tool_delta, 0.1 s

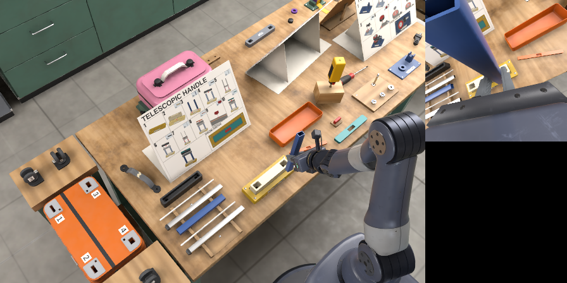R 277 1203 723, -37 74 56, 88 7 48, 23. Base. Camera 2189, 0 84 55, 100 0 0

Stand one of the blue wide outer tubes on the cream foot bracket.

R495511507508504483477 B500500500
